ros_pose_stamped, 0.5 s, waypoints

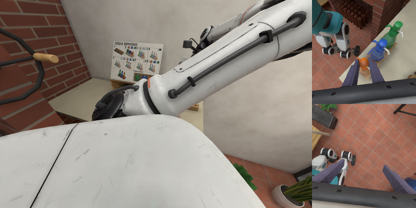R 264 -352 298, 0 0 -100, 0 -100 0, 128. L 256 460 259, -47 -17 -86, -33 94 0, 30. Base. Head 79 38. Camera 86 85 533, 15 77 -62, 98 -19 0
right_pose: {position: {x: 0.2642, y: -0.3518, z: 0.2981}, orientation: {x: -1.000, y: 0.000, z: 0.000, w: 0.000}}
right_gripper: {position: 0.1280}
left_pose: {position: {x: 0.2556, y: 0.4599, z: 0.2593}, orientation: {x: 0.162, y: -0.952, z: 0.043, w: 0.257}}
left_gripper: {position: 0.0295}
base: {forward: 0.0000, left: 0.0000, turn_left: 0.000}
head: {pan: 1.380, tilt: 0.669}

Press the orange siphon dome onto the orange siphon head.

right_pose: {position: {x: 0.2646, y: -0.3525, z: 0.2983}, orientation: {x: -1.000, y: 0.000, z: 0.000, w: 0.000}}
left_pose: {position: {x: 0.2558, y: 0.4602, z: 0.2362}, orientation: {x: 0.163, y: -0.952, z: 0.044, w: 0.255}}
left_gripper: {position: 0.0176}
base: {forward: 0.0007, left: -0.0001, turn_left: 0.000}
head: {pan: 1.376, tilt: 0.670}
